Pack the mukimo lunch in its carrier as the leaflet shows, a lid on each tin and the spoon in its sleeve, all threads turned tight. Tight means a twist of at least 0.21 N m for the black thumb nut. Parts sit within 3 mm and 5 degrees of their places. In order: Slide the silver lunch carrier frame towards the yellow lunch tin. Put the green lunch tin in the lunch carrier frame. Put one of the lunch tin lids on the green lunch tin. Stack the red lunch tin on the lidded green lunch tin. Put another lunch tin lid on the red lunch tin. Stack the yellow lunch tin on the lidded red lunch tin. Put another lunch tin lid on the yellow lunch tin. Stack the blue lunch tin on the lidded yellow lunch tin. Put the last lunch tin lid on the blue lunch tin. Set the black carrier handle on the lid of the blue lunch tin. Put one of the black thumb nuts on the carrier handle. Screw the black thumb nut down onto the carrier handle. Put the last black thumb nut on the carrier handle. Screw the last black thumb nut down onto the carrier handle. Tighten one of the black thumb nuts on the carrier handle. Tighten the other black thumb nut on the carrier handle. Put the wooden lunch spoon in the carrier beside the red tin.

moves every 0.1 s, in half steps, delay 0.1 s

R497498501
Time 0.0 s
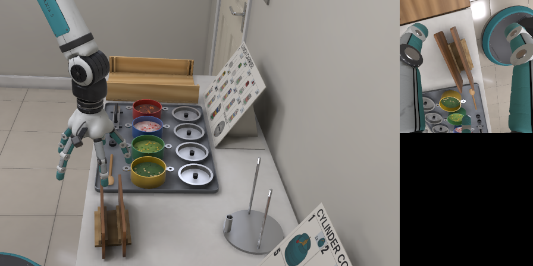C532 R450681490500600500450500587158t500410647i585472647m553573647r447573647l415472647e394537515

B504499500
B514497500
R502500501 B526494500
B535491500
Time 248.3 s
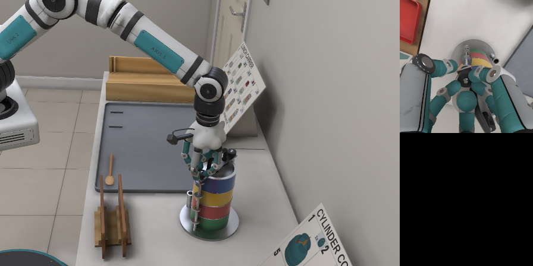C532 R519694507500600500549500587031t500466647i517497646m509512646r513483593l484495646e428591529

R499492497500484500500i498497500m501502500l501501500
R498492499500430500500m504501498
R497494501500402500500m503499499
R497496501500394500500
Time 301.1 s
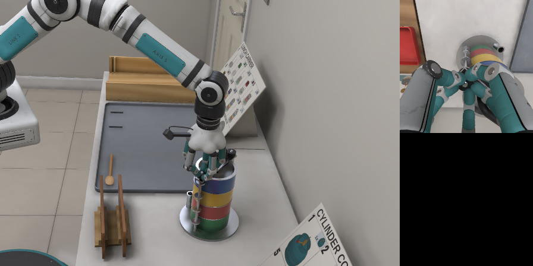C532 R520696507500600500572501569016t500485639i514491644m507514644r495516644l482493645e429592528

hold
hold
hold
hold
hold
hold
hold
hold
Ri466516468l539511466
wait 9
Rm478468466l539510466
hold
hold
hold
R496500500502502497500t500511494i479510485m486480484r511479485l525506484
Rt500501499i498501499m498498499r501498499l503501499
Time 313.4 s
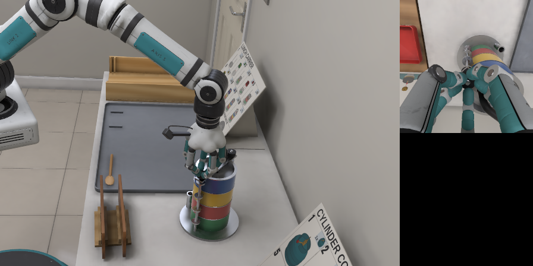C532 R520695506500600500571500570017t500488643i516492647m516512647r492516645l486496644e429592528

Rt500499500i499500500m500499500r500499500l501500500
Ri501500500m500501500r499500500l499500500
R501524503500494500500r499501500
R498524503500466500500t500498500i501501499m499502499r498501500l498499500
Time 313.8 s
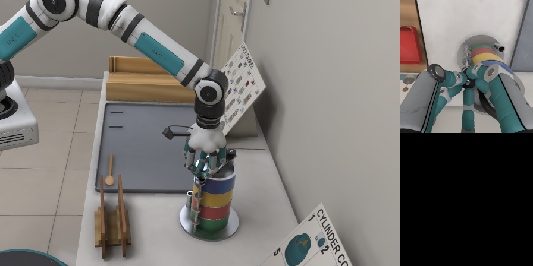C532 R520695506500600500572500569019t500488642i517491647m518512647r492517645l486496644e429592528

R501522503502442501500t500498501i501500500m500502500r498502501l497499501
R501522503502454501500t500494502i504499500m502504500r497504501l495499501
Rt500493503i504498500r498504500l493500502
Rt500492504r498504500
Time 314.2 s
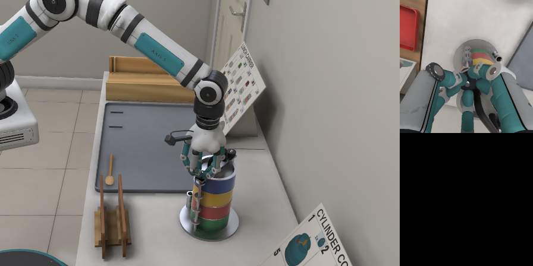C532 R519695506500600499549500587023t500488640i520491647m518515647r489520646l485494643e429592528

Rt500491505i501500500r500501500l494501502
Rt500485508i498503500m494501500r497499502l496499503
R501518503502498501500t500487507i496504500m492499500r499496501l501499502
R501518503502496501500i495503500m493498500r500495501l503500501
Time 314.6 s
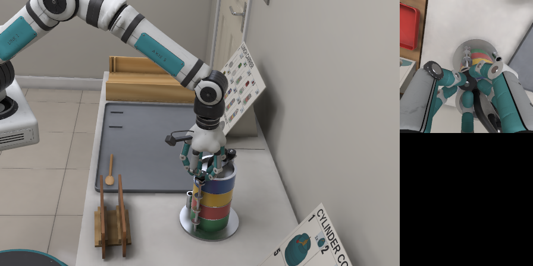C532 R520696507500600499548500588026t500486640i521492647m516517647r487521647l477494646e429592528

Ri495502500m495496500r502495500l505501500
R500520500503496499500i499501500m498498500r503495500l506501500
R500520500503498499500m499500499r504495499l501500499
R500520500502504501500r504495500
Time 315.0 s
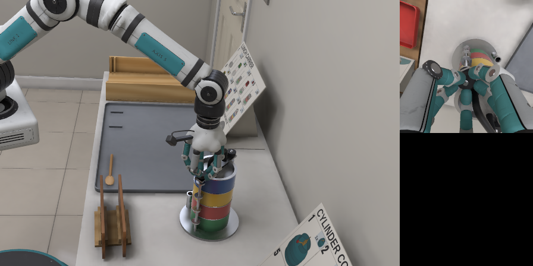C532 R520695507500600500546500589021t500485640i519494648m512515648r488516647l480493648e429592528

R500520500502520501500t500500502i480507489m488484489r511486490l519506489
R498520499502534501500t500511495i465512474m478471475r520473475l534511476
R498520499503540499500t500520487i456515459m473464461r525465460l543514462
R497520501503540499500l540513463
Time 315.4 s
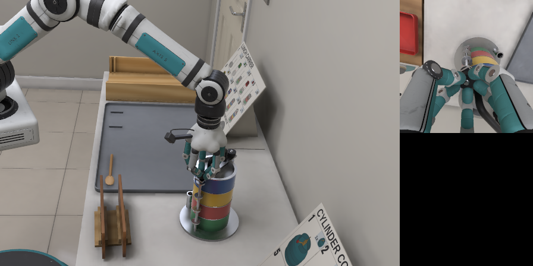C532 R520695507500600499561500580017t500485641i518493647m513513646r493514646l485495645e429592528

R495522501502526501500r519468466l536513466
Rt500521485m474469464
hold
hold
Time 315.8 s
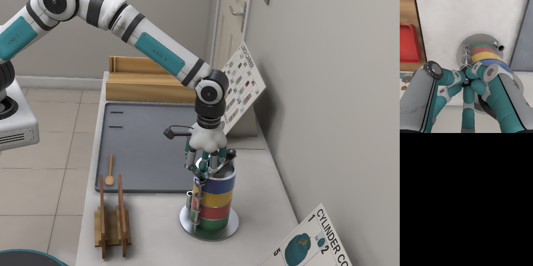C532 R520695507501600500572499570013t500484642i515491646m511510644r495513644l486495644e429592528

R496524500i461517462l538512465
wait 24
R496524500501502503500i461517463m475469465r519468466l537512466
Rt500515491i469514475m480477476r514475477l529509477
Rt500502500i490507493m493494494r502492494l509503494
R496524500500494500500t500493504i507501500m503508501r492505501l493497501
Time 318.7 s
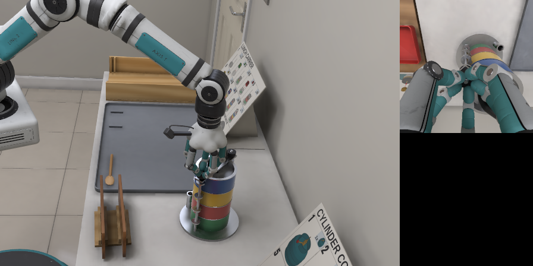C532 R520695507500600501572499569014t500484642i514490645m510510645r495513644l485496645e429592528

R496524500500466500500t500491505i510501501m504510502r490507502l491496502
R497524501500442500500t500488506i511501502m506511503r489508503l490495503
R500522500500454500500t500486507i508501502m505509502r491507503l491496503
Rt500484509i502500501m502503501r497502501l496499501
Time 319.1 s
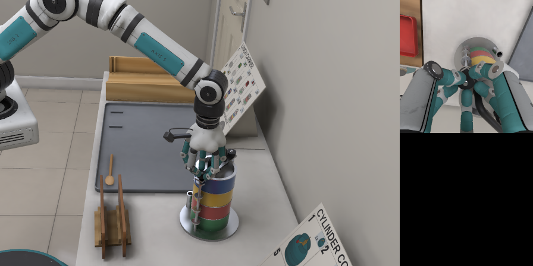C532 R519695507500600500555500583024t500485641i522492646m513518646r487519646l478493646e429592528

Rt500482509m500499500r501499500l500501500
Rt500480510m499498500l502501500
R502522497502498501500t500486508i498500500r502499500
R502524497502496501500t500495506i495502500m497496500r503497500l505501500
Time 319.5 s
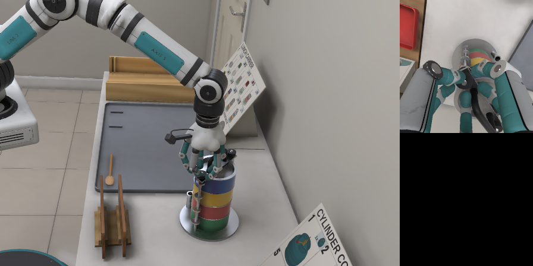C532 R519695507500600499549500587029t500484642i524492647m515521647r485520647l475492647e429592528

R503526495503496499500t500497505m497496500r503496500l505502500
R502526497503496499500t500497505i495502500m497496500r503496500l506502500
R505526499503496499500t500490505i495502500m497495500r503496500l506502500
R506526501i495502500m497495500r501499499l501500499
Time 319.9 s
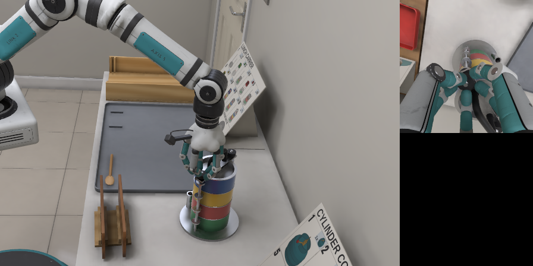C532 R519695507500600499548501588022t500487642i520494647m513517647r487518647l479493647e429592528

R506526501503504499500i494502500m499499500
R504526500503518499500t500491505i498500499m498498499r502498499l504502498
R503524499502532501500t500503499i482506488m487484488r512483489l521508488
R503524499502540501500t500514492i467511472m478472473r521471475l536513474
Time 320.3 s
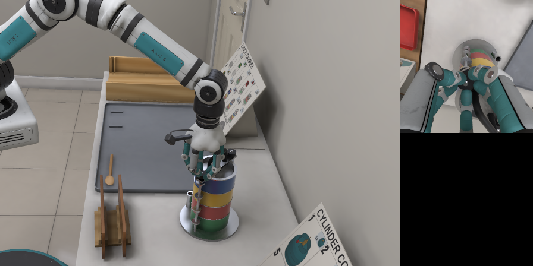C532 R519695507500600500552500586020t500486641i517494648m512514648r488517647l480493647e429592528

R502524501503540499500t500522485i458514459m471465459r525464462l542514461
R501524503503526499500i459514460m470467461r523465464l540513463
Ri462515464m470472464r520467466l538512465
Ri461515463m469471463r520466465
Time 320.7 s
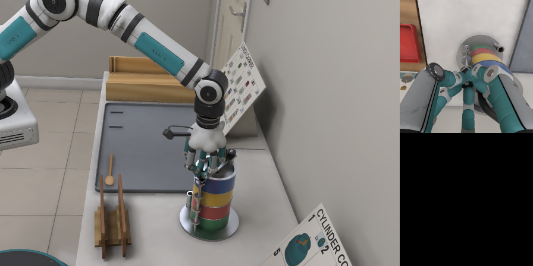C532 R520695506500600500571500570015t500486642i514493645m515508645r494515645l486496645e429592528

hold
hold
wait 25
R499526502500504500500t500520486i464515468m474472467r518469470l535511469
Rt500509495i480510485m484485484r510481486l520506486
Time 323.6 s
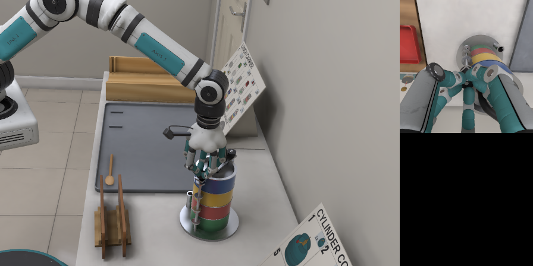C532 R520695506500600500572500570015t500486642i514492645m515507645r494515645l486496645e429592528

Rt500495503i501503498m497502498r497498499l499499499
R499526502502494501500t500489504i509500501m502510501r492505502l491496502
R499526502502466501500t500487505i511500502m502512502r491506502l489496502
R499526502500442500500t500485507i512500503m503513503r490506503l488496504
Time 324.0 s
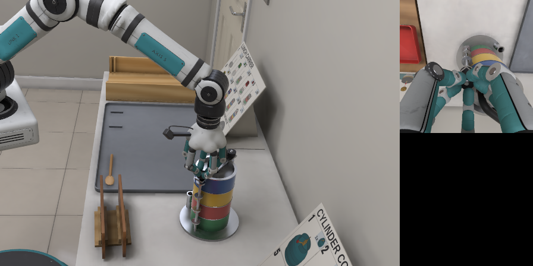C532 R520695507500600500569500573019t500486641i517493644m516511644r491517645l483494644e429592528

R502524501501454498500t500484509i506500502m498509502l494498502
R503522499t500482510i501500501m497503501r499500501l499500501
Rt500480510i498500500m497500500r501499500l502500500
Rt500478511
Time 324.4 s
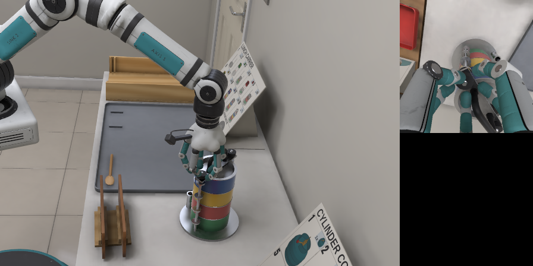C532 R519695507500600500549500587030t500484641i525493647m515521647r484521647l475492647e429592528

R502526497502498501500t500485508i497500499m499498499r502498499l503501499
R502528497t500495506i495501500m497495500r503496500l505502500
R502530497503496499500t500497505i495501500m497496500r503496500l505502500
R504528498503496499500t500497505i495501500m497496500r503496500l505502500
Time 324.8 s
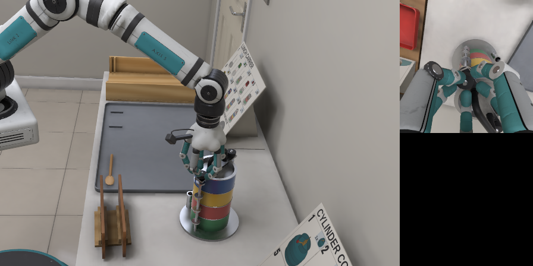C532 R519695507500600499548501588024t500486642i521493647m513518647r486518647l478493647e429592528

R506528501503496499500t500491506i495502500m497495500r501500500
R506528501t500490505i495502500m499499500l501500499
R506528501503504499500i495502500
R506528501503518499500t500491505i498500499m498498499r501498499l503501499
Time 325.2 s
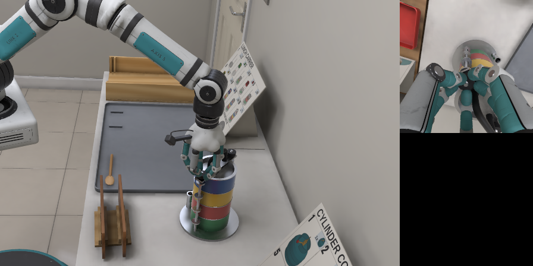C532 R519695507500600499547500588021t500487641i516495647m512516647r487518647l480493647e429592528

R506528501502532501500t500503500i482506489m488484489r512484490l520507490
R504528500502540501500t500514492i467511473m478471474r521471475l534511475
R503528502503540499500t500522485i458514459m471465460r525464462l542513461
R503528502503526499500m470467461r522465464l540512463
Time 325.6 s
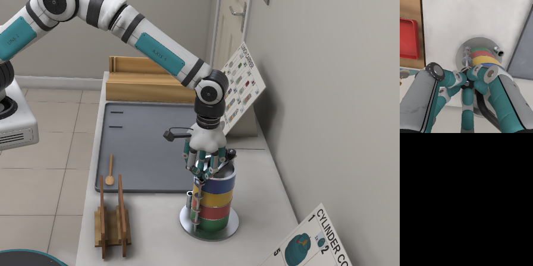C532 R520695506500600499566500575016t500487642i515493647m515509645r493515644l486495644e429592528

R501530503i461516463m470471463r520467467l536512466
Rt500522483m470470463r520466466
hold
hold
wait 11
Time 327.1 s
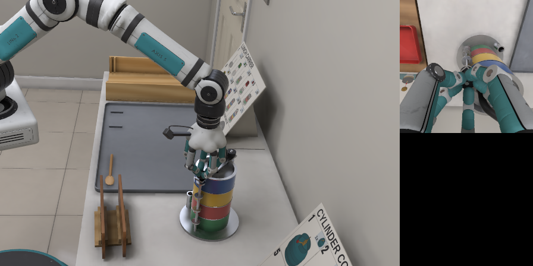C532 R520695506500600500571500570016t500487642i514492645m515509645r494515645l486496644e429592528

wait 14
R501530503502504501500t500520486i464515467m474472467r518469470l534511470
Rt500509495i480510484m483484484r510481486l519506486
Rt500494503i501503498m497502498r497498499l499499499
R501530503500494500500t500489504i509500501m502509501r492505502l491497502
R501528503500466500500t500487506i511501502m502511502r491506503l489496503
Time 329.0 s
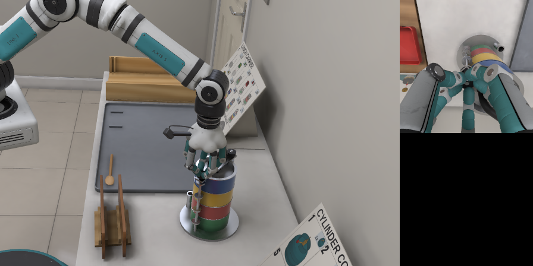C532 R520695506500600500572500569016t500486642i514492645m516509645r494515644l486496644e430593528

R501528503503442499500t500485507i512501503m501511502r490506503l488496504
R502526501503454499500t500484508i506501501m498508501
Rt500482509i501500500m497502500r499500500l499500500
Rt500480510i498500500m498500500r501499500
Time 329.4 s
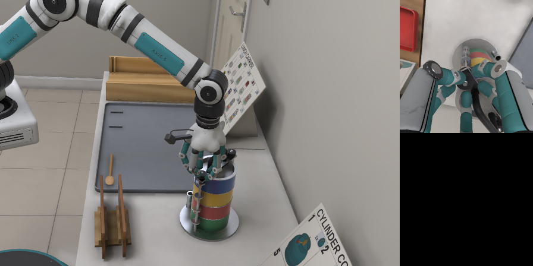C532 R519695507500600500550500587029t500485641i525493647m516520646r484521647l475492647e429592528

Rt500479510r502499500l502501500
Rt500483508m500499500r502499500
R503530495503496499500t500489506i496501500m498496500r503496500l505501500
Rt500490505i495501500r503496500l506502500
